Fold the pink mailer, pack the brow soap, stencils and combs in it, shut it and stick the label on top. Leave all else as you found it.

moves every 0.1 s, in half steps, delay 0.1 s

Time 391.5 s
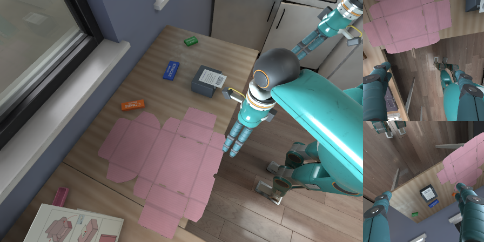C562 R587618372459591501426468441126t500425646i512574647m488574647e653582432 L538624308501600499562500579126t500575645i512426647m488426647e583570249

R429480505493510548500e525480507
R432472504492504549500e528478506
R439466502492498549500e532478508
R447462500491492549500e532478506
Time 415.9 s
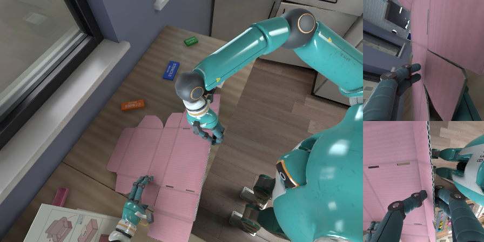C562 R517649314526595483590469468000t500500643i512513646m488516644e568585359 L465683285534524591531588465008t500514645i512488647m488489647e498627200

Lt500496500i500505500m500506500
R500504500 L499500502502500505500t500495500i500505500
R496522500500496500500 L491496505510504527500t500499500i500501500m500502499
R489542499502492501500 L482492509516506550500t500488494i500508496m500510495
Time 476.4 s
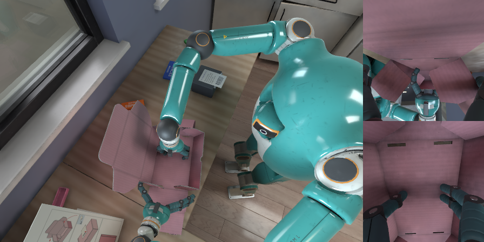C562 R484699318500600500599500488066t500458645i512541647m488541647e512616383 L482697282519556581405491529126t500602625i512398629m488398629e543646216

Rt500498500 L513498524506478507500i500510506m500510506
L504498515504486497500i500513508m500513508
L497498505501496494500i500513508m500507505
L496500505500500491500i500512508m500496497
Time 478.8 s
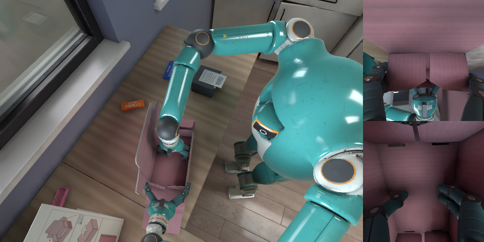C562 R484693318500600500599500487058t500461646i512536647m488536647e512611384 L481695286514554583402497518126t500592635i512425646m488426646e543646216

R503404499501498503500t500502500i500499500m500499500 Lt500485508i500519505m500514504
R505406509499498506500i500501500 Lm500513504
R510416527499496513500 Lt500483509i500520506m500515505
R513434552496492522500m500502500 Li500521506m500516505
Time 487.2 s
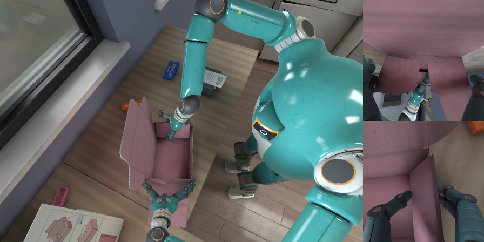C562 R478696343458591500510504599043t500469645i512528646m488529647e518587390 L482696292506554584400500508126t500596631i512405633m488405633e545646214

R501490498503494504500t500497500i500503500m500503500 L499500511500498500500t500495504i500502502m500501501
R502484492500494504500t500497500i500503500m500503500 Lt500492505i500506504m500507505
R502482490500494504500 L502500501t500482509i500512506m500515508
R502486492500496504500t500498500i500499499 Lt500471512i500523510m500526512
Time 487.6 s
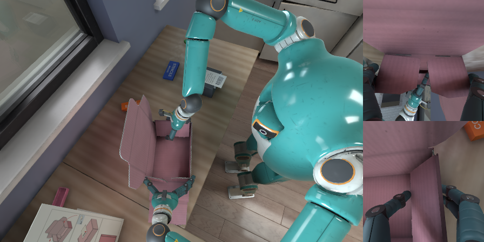C562 R478693343455589500506503600053t500465645i512535647m488536647e519585390 L481695293505554584400500507126t500589636i512412638m488408636e545646214

Rm500498499 Lt500473510i500521508m500524510
Rt500499500i500496499m500496499 Lt500473509i500526508m500525509
Ri500495499m500495499
Rt500501501i500498500m500497500 L500504500i500526508
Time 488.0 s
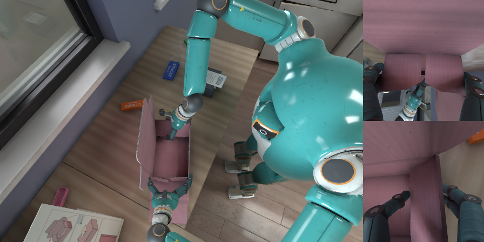C562 R478692343454589500505503600056t500464645i512536646m488537647e520584390 L482695293505554584400499507126t500582640i512418641m488417640e545646214

Rt500506500i500495500m500495499 Lm500522508
Rt500510499i500492499m500492499 Lt500474508
Rm500491499
Rt500504499i500494499m500493499 Lt500477508i500525508m500520508
Rt500499500i500496499m500496499 Lt500481507i500522508m500517507
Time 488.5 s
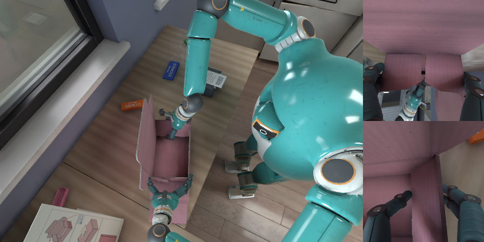C562 R478692343454589500505503600049t500470645i512535646m488536647e520584390 L482695293505554584400499507126t500582640i512418641m488417640e545646214

Rt500497501i500497500m500497500 Lt500484506i500520507m500514506
R498500499500498500500t500505499i500490498m500489498 L501504503t500489505i500517507m500511505
R495502506503496499500t500518495i500481496m500480496 Lt500491504i500516506m500509504
R496504509t500530488i500472492m500472492e496508514 Lt500492504i500515506m500508504
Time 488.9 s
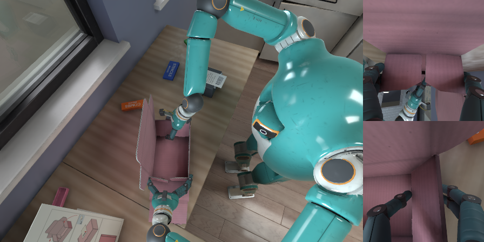C562 R477692343454589500504502600048t500470645i512534646m488535646e520584390 L482695293505554584400500507126t500583640i512419641m488417640e545646214

R497506505503500499500t500525490e492516512 L499504502500502500500t500485506i500519507m500511505
R500506500503500499500t500521491i500473491m500473491e493514510 Lt500478508i500524508m500516507
R502506496501498498500t500512497i500476493m500476493 Lt500475509i500527508m500519507
R501506494499498497500i500478493m500478493 Lt500474509i500530509m500520508
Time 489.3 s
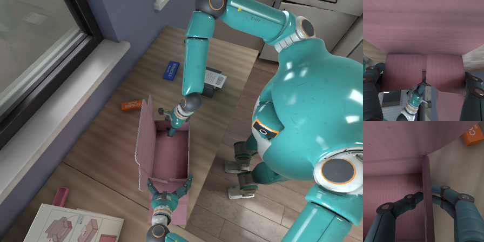C562 R477694346455589503504499600005t500495636i512517642m488518643e518587393 L481695292506555584400500507126t500583639i512419641m488417640e545646214

R501508494501498498500t500509498i500478493m500479493 Lt500474509i500531509
R503508495502498496500t500512496i500477491m500477491
R503508495502498496500t500513495i500476490 Lm500520507
R500506496503500495500t500514493i500475488m500476489 Lt500476508i500530508m500518506
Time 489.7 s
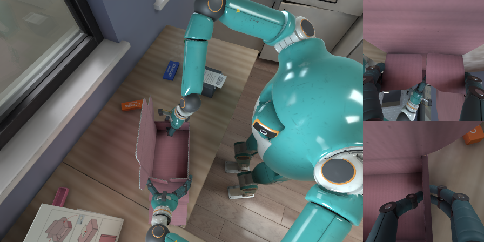C562 R477696347457590504504497600003t500494639i512515645m488515645e518588392 L481695292506555584400500507126t500583640i512419642m488418641e545646214

R500506496504500495500t500514493 Lt500479508i500528508m500515506
R499508497i500475488 Lt500482507i500526508m500513505
R498508499501498498500 Lt500483507i500525508m500511505
R496508503 Lt500484507m500510505
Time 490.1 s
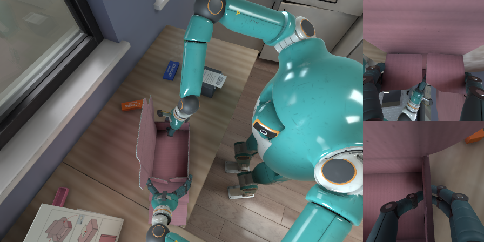C562 R477697347459591507504494600003t500494640i512514645m488514645e518589391 L482695292506555583400500507126t500584639i512420642m488418641e545646214

R494510504499500497500 Lt500485506i500524508m500509504
R495510506496500498500 Lt500485506
R495508506494500499500 Lt500483507i500525508m500510504
R497508507494500499500 Lt500479508i500528508m500513505
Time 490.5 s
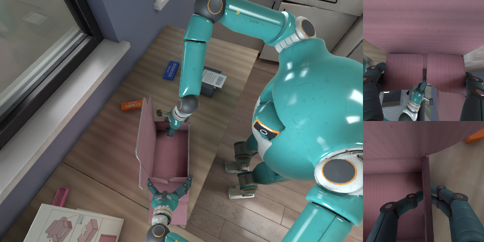C562 R477697348459591505504496600003t500493640i512513645m488513645e517589393 L482695292506555584400500508126t500585639i512420642m488418641e544646214

R497508507492500498500 Lt500476509i500531508m500515505
R497508507492500498500 Lt500475509i500533508
R498508508492500498500
R498508508494500499500 Lt500474509
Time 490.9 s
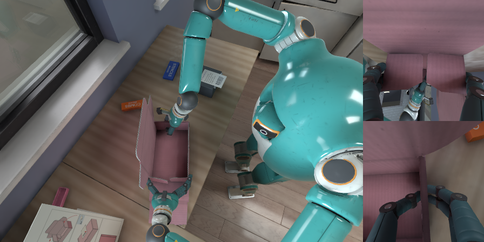C562 R476696348459591501503500600003t500492641i512512644m488512645e517589396 L482695292506555584400500508126t500584639i512421642m488419641e544646214

Li500534508
Lt500475509
hold
Lt500480508i500531508m500511504
R500508504501500507500t500513495i500484492m500484492 Lt500483507i500528508m500508503
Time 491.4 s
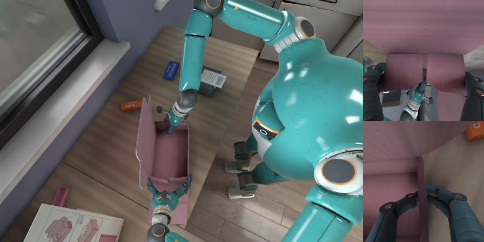C562 R476696349459591498503503600003t500491641i512511644m488512645e517589398 L482695292506555584400500507126t500584639i512421642m488419641e544646214

R503508504504500524500t500507498i500488494m500488494 Lt500485507i500526508m500507503
R505506503505500536500t500503500i500491496m500491496 Lt500486506i500525508m500506503
R506504501505498542500t500502500i500492496m500493497 Li500524507
R505504498503498537500t500502500i500494498m500496499e490526473 Lt500486506m500505502
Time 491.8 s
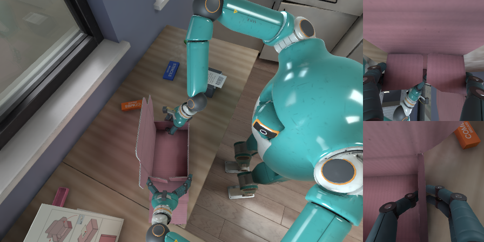C562 R476697349439579501502500600005t500489643i512511644m488510644e516592395 L482695293507555584400500508126t500585638i512421643m488419641e544646214

R502504496502498525500t500505499i500494498m500496499 Lt500480508i500529508m500510504
R502506496500500518500t500505499 Lt500476509i500532508m500513505
R501510498499500515500i500494498m500496499 Lt500474509i500534508m500514505
R501510498499500511500t500504499 Li500535508
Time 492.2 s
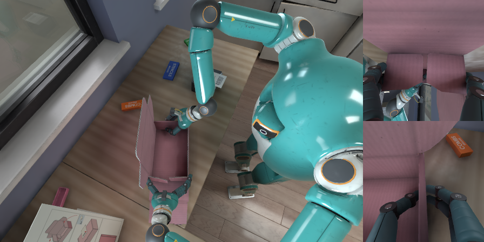C562 R476697349427569502502499600005t500489644i512511645m488511644e515596391 L482695292507555584400500508126t500584639i512421643m488419641e544646214

Rt500503499m500497499 Lt500474509
R501512498i500494498
hold
Rm500497500 Lt500478508i500533508m500510504
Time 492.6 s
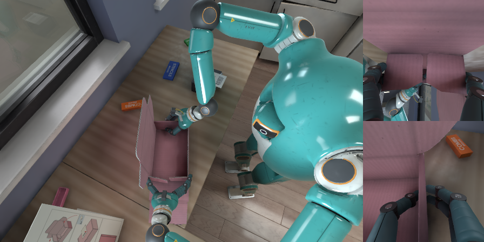C562 R476697349428569501502500600006t500489644i512511645m488511644e515596391 L482695292507555584400500508126t500584639i512421643m488419641e544646214

R501512498500500509500 Lt500483507i500530508m500507503
R501516498501500512500 Lt500485507i500527508m500505503
R501522498503500512500t500505498i500497500 Lt500486506i500524507m500504502
R498526499505500513500m500497499 Lt500487506i500522507m500504502
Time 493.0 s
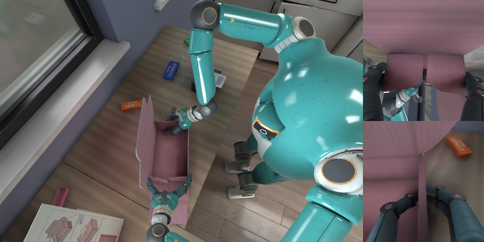C562 R476697349427568501502500600006t500489644i512512645m488512645e515596391 L482695292506555584400500508126t500585638i512421643m488418641e544646214

R498528499504500515500 Lt500487506i500520506m500503501
R500528500504500515500t500505498i500495499m500496499 Lt500481508i500527507m500507503
Rt500505498 Lt500478509i500530508m500510504
L499502502t500476509i500532508m500511504
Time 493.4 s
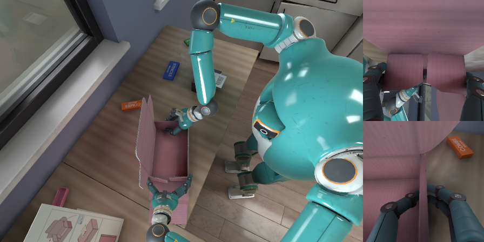C562 R476697348427568501500499600006t500490644i512513646m488512645e515596391 L482695292507555584400500508126t500585638i512422643m488419641e544646215

Lt500475510i500533508m500512505
hold
Li500534508m500511504
Rt500503499i500496499m500497500 Lt500476509i500533508m500509504
R499528502t500502500i500497499m500498500 Lt500479508i500530508m500507503
R499530502t500501500 Lt500482508i500528508m500505502
R499530502505504518500t500501500i500498500m500499500 Lt500484507i500525507m500503501
Rt500500499 Lt500485507i500523507m500502501
Rt500499500 Lt500487506i500521507m500502501
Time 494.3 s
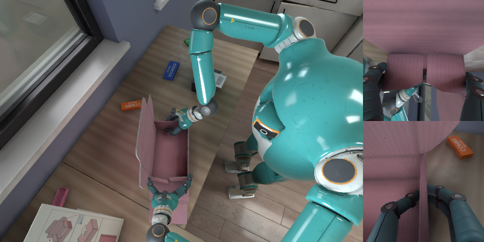C562 R476697348426568501500499600007t500489645i512513646m488513646e515596391 L482695292506555584400500507126t500585639i512421643m488419641e544646214

Ri500498499 Lm500502501
Lt500483507i500526507m500505502
Rm500499500 Lt500482507i500528507
R499526502503504512500 Lt500480508i500529508m500507503
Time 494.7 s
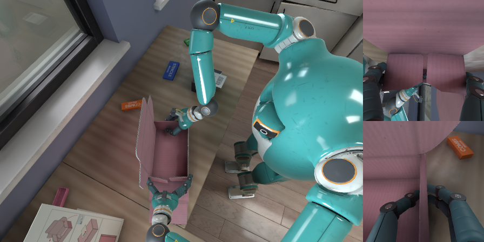C562 R476697348427568501500499600008t500488645i512513647m488513646e515596391 L482695292506555584400500507126t500585638i512421643m488418641e544646214

R499518502503504504500 Lt500478509i500531508m500508504
R497508501502504496500 Lt500476509i500533508m500510504
R496498500501502494500i500499500e504488495 Li500534508
R495492497499502493500 Lt500477509i500533508m500509504
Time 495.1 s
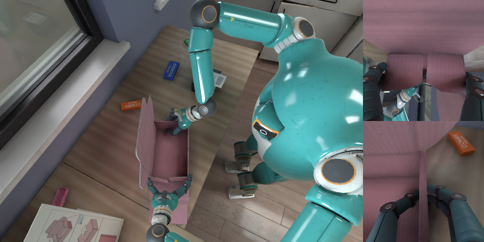C562 R477697349432573501501500600009t500488645i512513646m488514647e515594393 L482695292507555584400500508126t500584639i512422644m488418641e544646214

Ri500497499 Lt500479508i500523506m500512506
Lt500486507i500514505m500509505
R502502496 Lt500491504i500505502m500506503
Lt500495503i500499500m500506503
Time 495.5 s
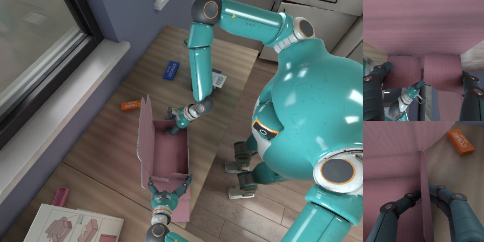C562 R476696349433575501502500600011t500488645i512515647m488516648e516593393 L481695292506555584400499508126t500580642i512428647m488416640e545646214

Lt500497501i500500499m500503502
L504504502t500500499i500501500m500501500
Lt500501499i500499500m500500499
Rm500495498 L503502499t500503498i500498500m500498498
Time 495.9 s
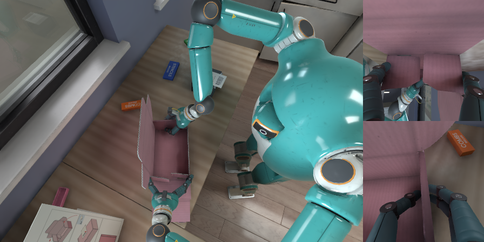C562 R476696349433574501502500600011t500487645i512515647m488516648e516593392 L482695292506554584400499507126t500581641i512427646m488414639e545646214

L503500499t500504498i500496500m500497498
L503500499t500508495i500488494m500493495
Rm500497499 L503502499t500516487i500475483m500484489
L504502497t500516487i500480486m500484489
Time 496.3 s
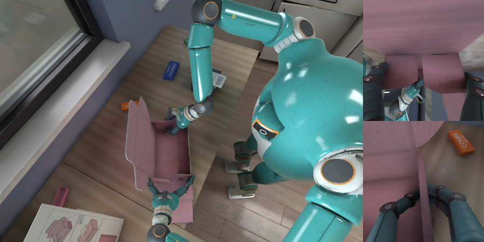C562 R476696348433574501502500600009t500487645i512513646m488514647e516593392 L482694292506554584400499508126t500590635i512415641m488406634e545645214

Lt500508493i500488491m500491494
Lt500501500m500501501
Lm500507505
Lm500507505
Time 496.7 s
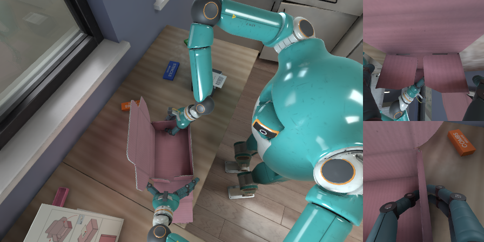C562 R476696348433574501502500600009t500487645i512513646m488514647e516593392 L482694292506554584400499508126t500598629i512405633m488399629e545645213

L500502500
Lm500502501
hold
L501502498
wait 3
R500502500501496498500t500508497i500494498m500492497
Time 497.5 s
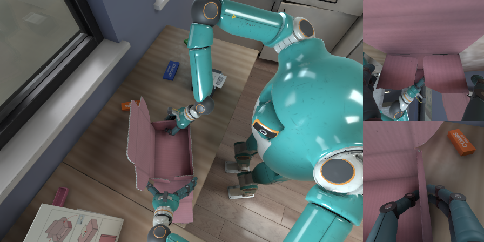C562 R476696348433574501502500600009t500487645i512513646m488514647e516593392 L483694292506554584400500508126t500597630i512405633m488403632e546645213

R499504502501494498500t500519491i500486494m500484493
R496504503499494497500t500528483i500478489m500477488
R499504502500494496500t500528482i500478488m500477488
R499502502500494496500i500477489m500476488
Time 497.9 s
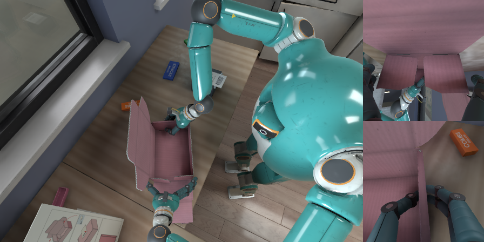C562 R476697349434575498498500600003t500491644i512511645m488511645e516593394 L483695292506554584400500508126t500597630i512405633m488403632e546645213

R497502501499494497500t500527483
hold
hold
hold
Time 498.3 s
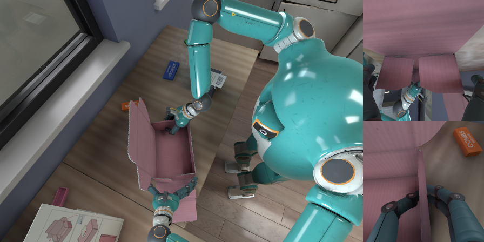C562 R475697349436576496495500600003t500491644i512510645m488511645e516593395 L483695292506554584400500508126t500597630i512405633m488403632e546645213

R500500500502500501500t500522487i500481491m500481491
R500498500503500504500t500517492i500486494m500485494
R500496500502500505500t500513494i500488496m500488496
R501498498502500505500t500511495i500490496m500490496
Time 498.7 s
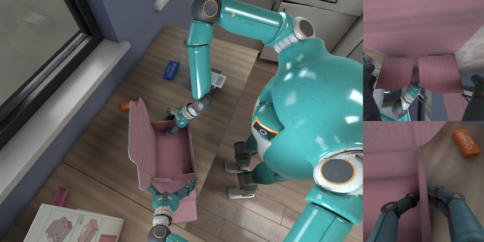C562 R475697349434575497495499600004t500490644i512511646m488512646e516593394 L483695292506554584400500508126t500597630i512405633m488403632e546645213

R500502500501500507500t500510496i500492497m500491497
R502506501499500511500t500509496i500493497m500492497
R502508501498500514500t500508496m500493497
R503508499498500514500t500508497i500494498
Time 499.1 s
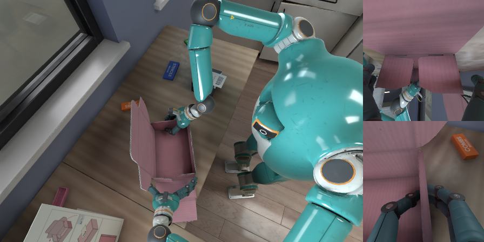C562 R475697349429570497495498600005t500490644i512511646m488512646e515595394 L483695292506554584400500508126t500597630i512405633m488403632e546645213

Rt500507497m500494497
Rm500494498 L500502500
Rt500506497
hold
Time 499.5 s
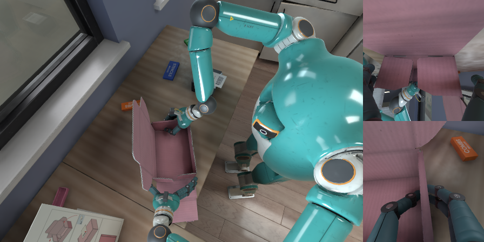C562 R475697348428569497495499600005t500490644i512512646m488512646e515596394 L483695292506554584400500508126t500597630i512405633m488403632e546645213

R499510502501500507500m500494498
R499514502499500511500
R500518500499500513500t500506498i500494498
R498522499499500513500
R497526501498500514500
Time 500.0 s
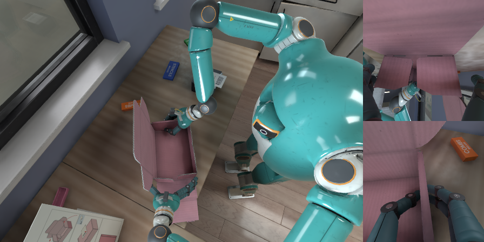C562 R476697348427568497495499600005t500489644i512511646m488512646e514598393 L483695292506554584400500508126t500597630i512405633m488403632e546645213

hold
R496518503
hold
hold
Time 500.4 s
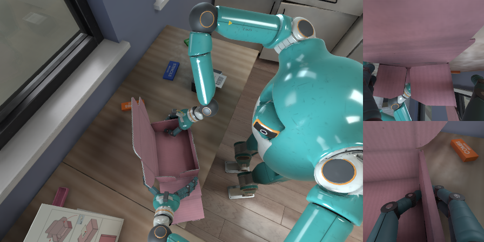C562 R475698348424564497495499600005t500489644i512511646m488511645e514599393 L483695292506554584400500508126t500597630i512405633m488403632e546645213

R496522503e495518491
R496526503
R496528503
hold
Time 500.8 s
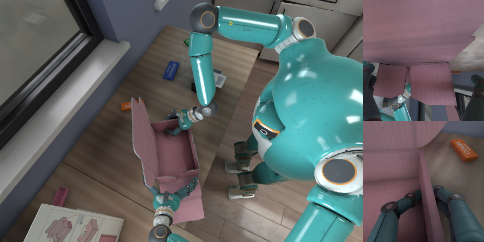C562 R475698348423564497495499600005t500489644i512511646m488512645e514599392 L483695292506554584400500508126t500597630i512405633m488403632e546645213

hold
hold
R497522505497498496500
R497516505496498489500
R498510504494500484500
